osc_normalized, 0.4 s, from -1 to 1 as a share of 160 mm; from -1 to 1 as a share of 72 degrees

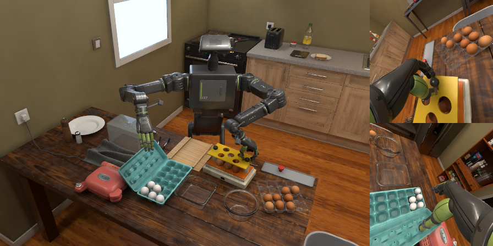R 523 -351 1056, 0 1 -100, 96 30 0, 96, tips 15 -12 123, 21 106 124, 4 106 125, -13 107 122, -28 104 102. L 482 173 924, -2 -2 -100, 0 -100 2, 31, tips 16 -24 124, 24 -70 126, 6 -70 125, -10 -40 66, -22 -39 59. Base. Camera 1746 -165 1910, -86 0 -52, -1 100 1

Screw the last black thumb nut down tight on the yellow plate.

[0.000, 0.000, 0.000, 0.000, 0.000, 0.000, -1.00, 0.000, 0.000, 0.000, 0.000, 0.000, 0.000, 0.000, 0.000, 0.000, 0.000, 0.000, 0.000, 0.000, 0.000, 0.000, 0.005, -0.002, 0.001, 0.003, 0.001, -0.013, 0.53, -0.005, -0.027, 0.000, -0.004, 0.039, -0.004, 0.001, 0.027, -0.001, 0.000, 0.000, 0.000, 0.000, 0.000, 0.000, 0.000, 0.000, 0.000]
